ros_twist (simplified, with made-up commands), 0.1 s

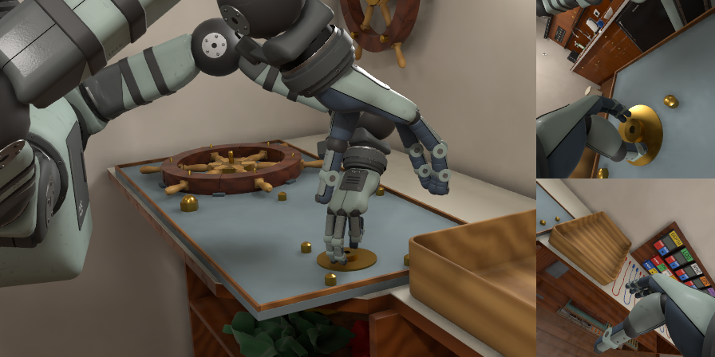R 441 -411 240, 0 1 -100, 100 7 0, 81, tips 13 -10 103, 18 89 104, 3 90 105, -11 90 102. L 496 -23 28, 0 0 -100, 58 82 0, 46, tips 13 -10 104, 20 -68 105, 5 -68 105, -8 -34 55. Base. Camera 267 -1051 438, 11 96 -27, 99 -14 -7

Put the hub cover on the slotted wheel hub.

right_twist: {linear: {x: 0.000, y: 0.000, z: 0.000}, angular: {x: 0.00, y: 0.00, z: 0.00}}
right_gripper: {position: 0.081}
right_thumb: {thumb_x: 0.000, thumb_y: 0.000, thumb_z: 0.000}
right_index: {index_x: 0.000, index_y: 0.000, index_z: 0.000}
right_middle: {middle_x: 0.000, middle_y: 0.000, middle_z: 0.000}
right_ring: {ring_x: 0.000, ring_y: 0.000, ring_z: 0.000}
left_twist: {linear: {x: 0.000, y: 0.000, z: 0.000}, angular: {x: 0.00, y: 0.00, z: 0.00}}
left_gripper: {position: 0.041}
left_thumb: {thumb_x: 0.000, thumb_y: -0.046, thumb_z: 0.000}
left_index: {index_x: 0.000, index_y: 0.025, index_z: 0.000}
left_middle: {middle_x: 0.000, middle_y: 0.034, middle_z: -0.002}
left_ring: {ring_x: 0.000, ring_y: 0.000, ring_z: 0.000}
cmd_vel: {linear: {x: 0.000, y: 0.000}, angular: {z: 0.00}}
